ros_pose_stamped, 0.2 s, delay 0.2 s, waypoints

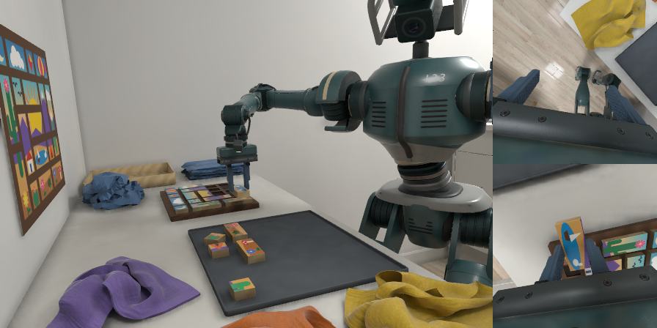R 297 -414 79, 0 1 -100, 87 -49 0, 36. L 394 283 295, 0 0 -100, 0 -100 0, 110. Base. Camera 1042 314 338, -72 -67 -18, -67 74 -6
right_pose: {position: {x: 0.2971, y: -0.4144, z: 0.0790}, orientation: {x: -0.863, y: -0.505, z: -0.003, w: 0.001}}
right_gripper: {position: 0.0360}
left_pose: {position: {x: 0.3935, y: 0.2825, z: 0.2952}, orientation: {x: 1.000, y: 0.001, z: 0.000, w: 0.000}}
left_gripper: {position: 0.1100}
base: {forward: 0.0000, left: 0.0000, turn_left: 0.000}

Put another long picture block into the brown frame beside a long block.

right_pose: {position: {x: 0.2597, y: -0.5064, z: 0.0794}, orientation: {x: -0.869, y: -0.494, z: -0.003, w: 0.001}}
right_gripper: {position: 0.0320}
left_pose: {position: {x: 0.3937, y: 0.2822, z: 0.2952}, orientation: {x: 1.000, y: 0.000, z: 0.000, w: 0.000}}
base: {forward: -0.0006, left: -0.0001, turn_left: 0.000}
